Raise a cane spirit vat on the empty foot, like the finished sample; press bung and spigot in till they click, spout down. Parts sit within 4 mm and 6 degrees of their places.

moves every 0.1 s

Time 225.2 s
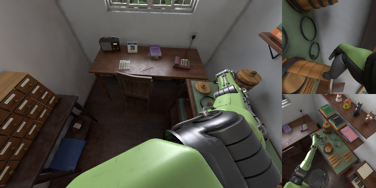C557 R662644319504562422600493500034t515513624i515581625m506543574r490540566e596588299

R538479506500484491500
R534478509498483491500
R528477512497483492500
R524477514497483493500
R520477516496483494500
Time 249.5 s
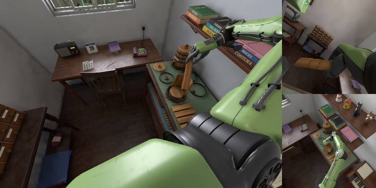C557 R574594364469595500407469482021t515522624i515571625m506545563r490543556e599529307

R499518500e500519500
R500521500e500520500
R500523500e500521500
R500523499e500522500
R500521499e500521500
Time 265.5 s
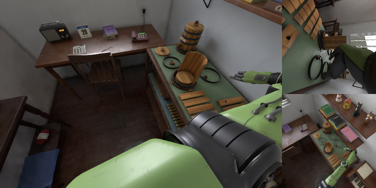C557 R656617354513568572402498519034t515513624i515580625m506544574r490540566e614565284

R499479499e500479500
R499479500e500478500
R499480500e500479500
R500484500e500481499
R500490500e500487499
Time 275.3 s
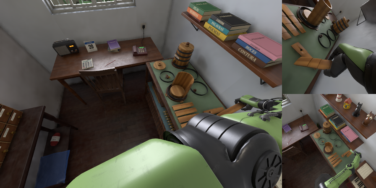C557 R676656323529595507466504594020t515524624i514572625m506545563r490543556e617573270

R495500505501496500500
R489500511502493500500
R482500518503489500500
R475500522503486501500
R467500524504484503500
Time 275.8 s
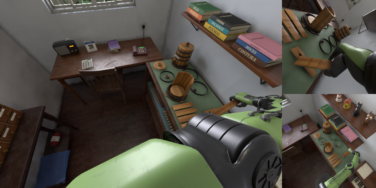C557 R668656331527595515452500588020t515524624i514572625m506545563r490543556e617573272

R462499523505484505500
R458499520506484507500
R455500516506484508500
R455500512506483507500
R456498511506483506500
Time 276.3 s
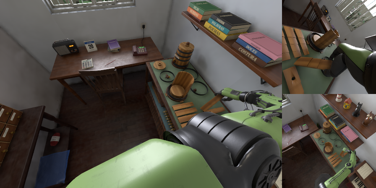C557 R645656342509595531428484568020t515524624i514572625m506545563r490543556e616573274

R459496510506483504500
R463495510507483501500
R466495510507483498500
R469494510508483496500
R473495510508484495500
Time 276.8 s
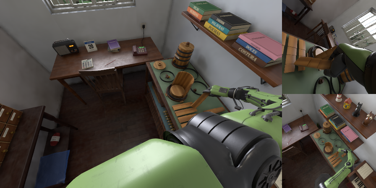C557 R625654348497590544410478538020t515524624i514572625m506545563r490543556e616571276

R475496509508484494500
R476497508508484493500
R475497506508485493500
R469496503507484496500
R464494502507483498500
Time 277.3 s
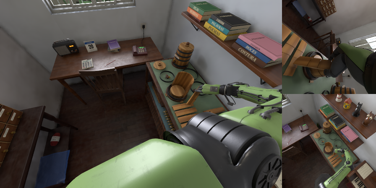C557 R610652353491583556401486506020t515524624i514572625m506545563r490543556e616567279

R463492505508484499500
R466488509510485500500
R476487513511488499500t500517496i503483496
R486489514512492497500
R493494507511494498500
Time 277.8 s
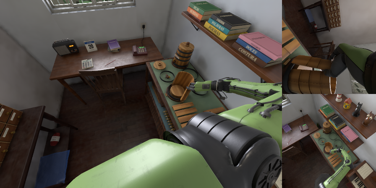C557 R594646359480571567403491480020t514524624i515572625m506545563r490543556e615564282

R498500499510495499500
R500503497508497500500
R500502499506499501500
R500502500504500500500
R499502500502500500500
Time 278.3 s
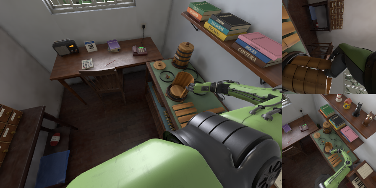C557 R594647359477562575404495474020t514524624i516572625m506545563r490543556e615568279

R499501500
hold
Rt503517496
hold
hold
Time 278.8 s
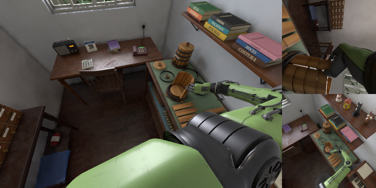C557 R594647359477561576403495474020t515524624i516572625m506545563r490543556e616569279

hold
hold
hold
hold
hold
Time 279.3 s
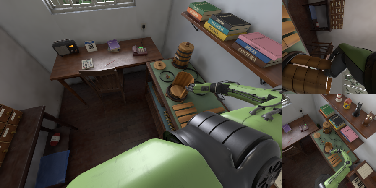C557 R594647359477561576403495474020t515524624i516572625m506545563r490543556e616569279

hold
hold
hold
hold
R500500501501500500500
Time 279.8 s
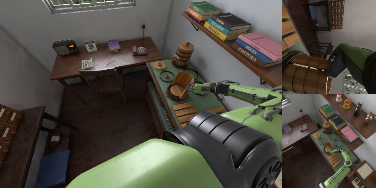C557 R594647359477561576403495474020t515524624i516572625m506545563r490543556e616569279

R500501501
R499501501502500500500
R499500501502500499500
R499500500502500499500
R499501500502500500500
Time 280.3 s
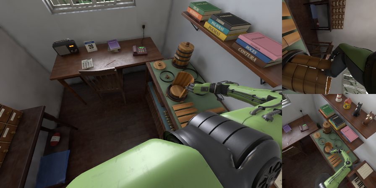C557 R593647359477559577403497474020t515524624i516572625m506545563r490543556e616570278

R499501501502500500500
R500502500502500500500
R500504498502500500500
R500505497502501500500
R500505497502501500500
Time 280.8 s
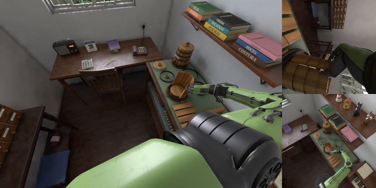C557 R593649359478556580403498475020t515524624i516572625m506545563r490543556e615572277

R500505497503501500500
R500505497503500500500
R500505497503500500500
R500505497503501500500
R501505497503501500500
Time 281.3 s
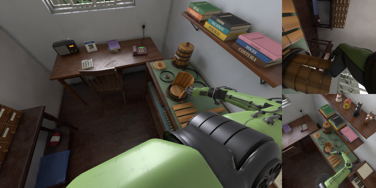C557 R594652357479551583403499476020t515524624i516572625m506545563r490543556e615576274

R500505497503501500500
R499505498502501500500
R500505498502501500500
R500505498502501500500
R500504499501501500500
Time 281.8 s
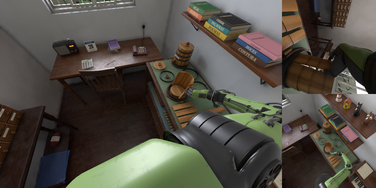C557 R594654356481548586402500478020t516524624i516572625m506545563r490543556e614579271

hold
hold
hold
R499500501
R498500503500501499500
R498499505
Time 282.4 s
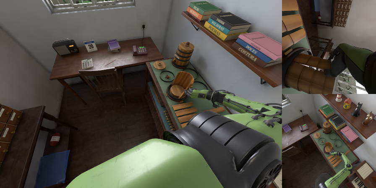C557 R594655357482548586402501479020t516524624i516572625m506545563r490543556e614580271

R498499505500502500500
R498500505500502500500
R498500504501501499500
R499500503501501499500
hold
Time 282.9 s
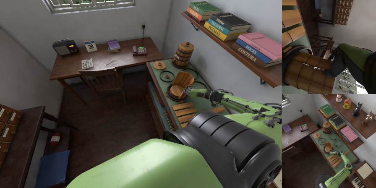C557 R593655359485547587402502482020t516524624i516572625m506545563r490543556e614580271

R500500501
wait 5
Rt500509498i501491498
Rt501500500i500499500
Rt500498500i500502500
Rt500497500i500503500
Rt499497500i500504500
Rt499492500i500507500m500499503r500499502
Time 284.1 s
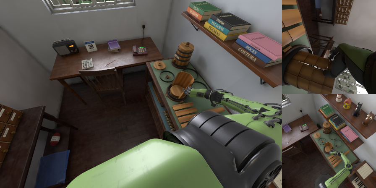C557 R593655360486547587402502483025t516520624i516575625m506545563r490543556e614580271

Ri500505500m500499507r500498506
Rm500498507r500497507
Rm500499507r500498506
Rm500500505r500499505
hold
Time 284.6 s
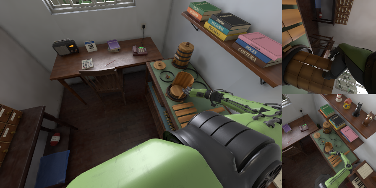C557 R593655360486547587402502483033t515514624i515580625m506543572r490540564e614580271

hold
hold
hold
R500499498500498501500
R501496493500496502500
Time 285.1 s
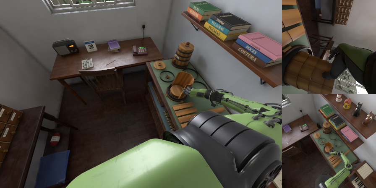C557 R593654359484547587402502482034t515513624i515580625m506544574r490540566e614580272

R504496489498496503500
R507499485494497504500
R509504484490500505500
R509508486488504506500
R508510488486508507500
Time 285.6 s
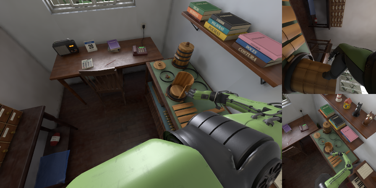C557 R597655352479556580402491481034t515513624i515580625m506544574r490540566e615578271

R508510487485509507500
R508510486485509506500
R508509486485509506500
R508509486485509506500
R508509486486509505500
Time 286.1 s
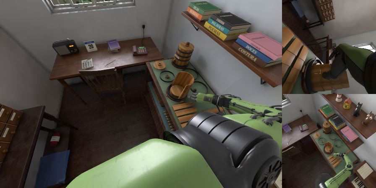C557 R601662344483575564403476503034t515513624i515580625m506544574r490540566e615578269

R508508486486509505500
R508507486486510506500
R508507486486510506500
R507506486486510506500
R508506486486510506500
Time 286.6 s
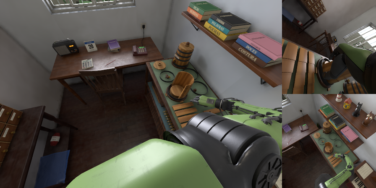C557 R606666335484588545409469528034t515513624i515580625m506544574r490540566e616578267

R508506486486510506500
R507506486486511506500
R507505485487511506500
R507505485487511505500
R507504486487511505500
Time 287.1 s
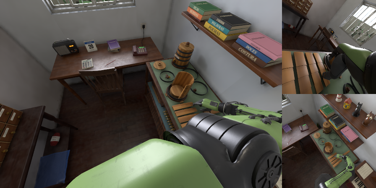C557 R610670326480595525421470554034t515513624i515580625m506544574r490540566e617577265

R508504486487511506500
R508504487487511506500
R507503487487511505500
R507503487487512505500
R507502487488512505500
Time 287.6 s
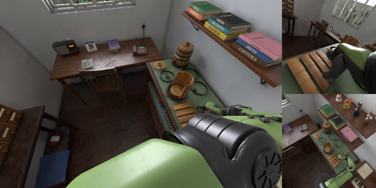C557 R614672318473596506439478576034t515513624i515580625m506544574r490540566e617576263

R507502487488512505500
R508502487488513505500
R508502487488513505500
R507501488489512505500
R506501489490511504500
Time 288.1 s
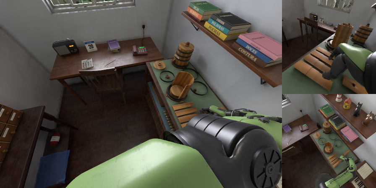C557 R618673311463592492460492591034t515513624i515580625m506544574r490540566e618576261

R505500491492509504500
R504500493494507503500
R502500496496505501500
R501500498
hold
